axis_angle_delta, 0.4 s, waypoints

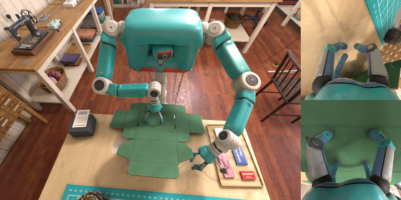R 367 -23 916, 22 0 -98, 69 71 16, 106, tips 0 -60 123, 60 0 123, 0 60 123, -60 0 123. L 632 183 940, 35 -59 -73, 90 -1 44, 26, tips 0 20 123, 20 0 123, 0 -20 123, -96 0 108. Base. Camera 788 1 1683, -58 -6 -81, -7 100 -2

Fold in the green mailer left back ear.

right position: 0.3 -0.2 -1.1; rotation: -0.05 1.00 -0.03 12.0; thumb: 0.0 0.1 0.0; index: 0.5 0.0 -0.1; middle: 0.0 0.0 0.0; ring: 0.7 0.0 0.2
left position: -1.7 0.0 1.8; rotation: -0.45 0.89 0.00 0.4; gripper: 2.7; thumb: 0.0 0.0 0.0; index: 0.0 0.0 0.0; middle: 0.0 0.0 0.0; ring: 0.2 0.0 0.0
base: 0.0 0.0 0.0
